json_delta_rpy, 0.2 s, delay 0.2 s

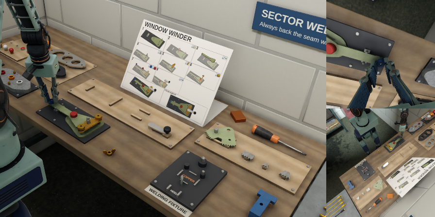R 395 302 53, 13 9 -99, -58 82 0, 20. Base. Camera -213 -705 798, 65 50 -58, 63 -77 4

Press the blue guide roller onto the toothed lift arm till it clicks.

{"arm": {"position": {"x": -0.7, "y": -0.8, "z": 0.0}, "rotation": {"roll": 0.1, "pitch": -0.1, "yaw": -0.1}, "grip": 0.26}}
